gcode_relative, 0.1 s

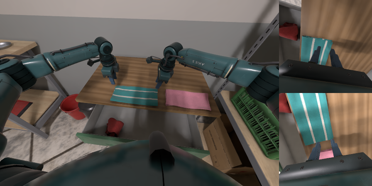R 562 -26 891, 13 18 -97, 99 5 14, 34. L 555 231 893, 12 0 -99, 99 4 12, 32. Base. Camera 108 12 1293, 67 10 -73, 15 -99 0

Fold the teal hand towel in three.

T1 G91 G1 X-1.5 Y-0.7 Z-3.8 A-1.2 B-0.7 C7.5 S47.9
T2 G91 G1 X-2.8 Y0.6 Z-3.9 A-1.3 B0.6 C7.8 S47.9
